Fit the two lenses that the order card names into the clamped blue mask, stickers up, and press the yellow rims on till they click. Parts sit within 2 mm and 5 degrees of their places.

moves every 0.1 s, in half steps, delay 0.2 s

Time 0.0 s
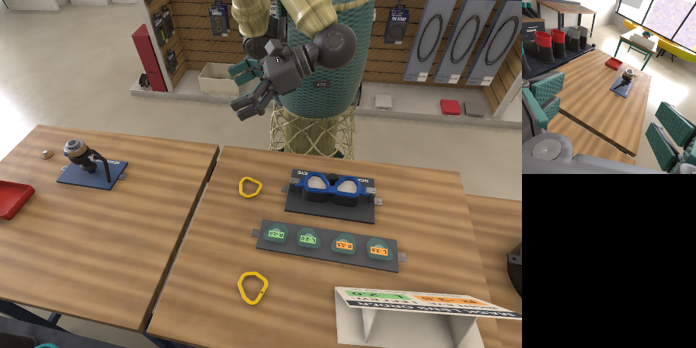C549 R479602400408538492490498600112e470520488

hold
R506498501503496493500
R515494501505488485500
R525494503508476474500
R534496505513462458500e396512540
R540498503514450452500e366526544
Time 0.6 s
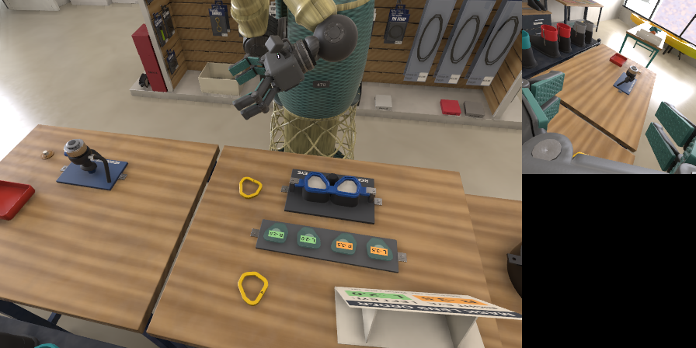C549 R482601400413548485481495598112e464520492

R540502503510442453500e358538542
R542506503503440456500e361550539
R546508502497438460500e362562535
R544512503492436463500e367572530
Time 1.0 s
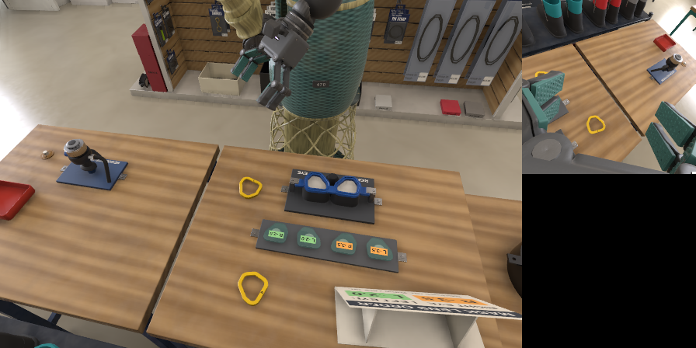C549 R491601401445574460442502582112e435527501

R543512501484434467500e369582527
R541512501479438472500e382584522
R540512503476444477500e386602503
R531510503478458484500e404600485
